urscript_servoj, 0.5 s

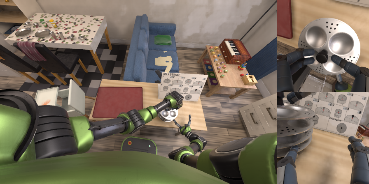R joints 61 -7 62 59 -91 -43, 400 -348 70, 95 12 -28, 20 -93 30, 126, tips 0 -75 146, 12 74 147, -12 74 147. L joints -50 29 55 13 -61 149, 440 -216 144, -6 23 -97, 23 -94 -24, 37, tips 0 28 130, 12 -27 130, -12 -27 131. Torso joints 798. Base. Camera 96 8 1006, 48 7 -87, 14 -99 0
servoj([1.0630, -0.1232, 1.0808, 1.0293, -1.5877, -0.7470]) # right
rq_move(0) # right
set_thumb([0.000, -0.075, 0.146]) # right
set_index([0.012, 0.074, 0.147]) # right
set_middle([-0.012, 0.074, 0.147]) # right
servoj([-0.8681, 0.5107, 0.9562, 0.2305, -1.0688, 2.6068]) # left
rq_move(179) # left
set_thumb([0.000, 0.028, 0.130]) # left
set_index([0.012, -0.027, 0.130]) # left
set_middle([-0.012, -0.027, 0.131]) # left
set_torso([0.798])
set_base([0.000, 0.000, 0.0000])

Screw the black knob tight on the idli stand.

servoj([1.0560, -0.1307, 1.0847, 1.0209, -1.5567, -0.7651]) # right
set_thumb([0.000, -0.077, 0.144]) # right
servoj([-0.8777, 0.5060, 0.9645, 0.1159, -1.0289, 2.8720]) # left
rq_move(210) # left
set_thumb([0.000, 0.019, 0.130]) # left
set_index([0.012, -0.018, 0.130]) # left
set_middle([-0.012, -0.018, 0.131]) # left
